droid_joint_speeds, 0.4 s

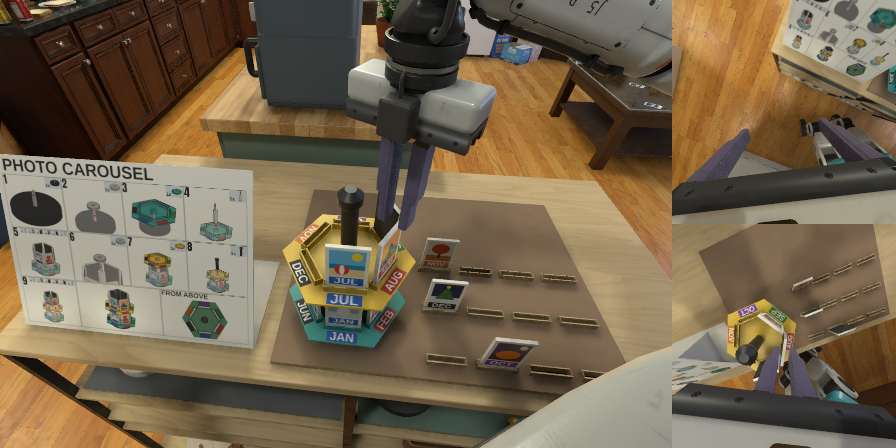R joints 100 55 -77 115 -75 106 -55, 388 -239 1070, 0 0 -100, -89 -46 0, 18. L joints -15 132 29 95 131 -94 23, 403 363 1175, 0 0 -100, 0 -100 0, 128. Torso joints 376. Base. Head -26 44. Camera 144 -36 1349, 65 -32 -69, -44 -90 0

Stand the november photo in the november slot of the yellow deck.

[-0.02, 0.38, -0.15, -0.22, -0.19, -0.06, 0.23, 0.83, 0.00, 0.00, 0.00, 0.00, 0.00, 0.00, 0.00, 0.00, 0.001, 0.000, 0.000, 0.000, 0.00, 0.00]
